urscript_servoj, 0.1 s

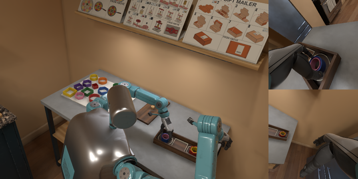R joints 145 63 -67 97 95 -115 35, 436 -363 389, 0 0 -100, 100 0 0, 96, tips 15 -12 123, 21 106 124, 4 106 125. L joints 103 35 -88 98 102 -57 -24, 525 50 42, 0 1 -100, -12 99 1, 38, tips 17 -11 124, 14 -83 125, 6 -45 63. Torso joints 168. Base. Camera -190 -759 1110, 40 72 -56, 89 -45 6
servoj([2.5361, 1.1065, -1.1698, 1.6944, 1.6583, -2.0152, 0.6131]) # right
rq_move(0) # right
set_thumb([0.015, -0.012, 0.123]) # right
set_index([0.021, 0.106, 0.124]) # right
set_middle([0.004, 0.106, 0.125]) # right
servoj([1.7944, 0.6112, -1.5343, 1.7178, 1.7805, -0.9919, -0.4135]) # left
rq_move(154) # left
set_thumb([0.017, -0.011, 0.124]) # left
set_index([0.014, -0.083, 0.125]) # left
set_middle([0.006, -0.045, 0.063]) # left
set_torso([0.168])
set_base([0.000, 0.000, 0.0000])

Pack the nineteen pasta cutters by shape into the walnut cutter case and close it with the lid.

servoj([1.8214, 0.6120, -1.5120, 1.7184, 1.8027, -1.0247, -0.4038]) # left
rq_move(141) # left
set_thumb([0.016, -0.005, 0.124]) # left
set_index([0.014, -0.088, 0.125]) # left
set_middle([0.006, -0.044, 0.065]) # left
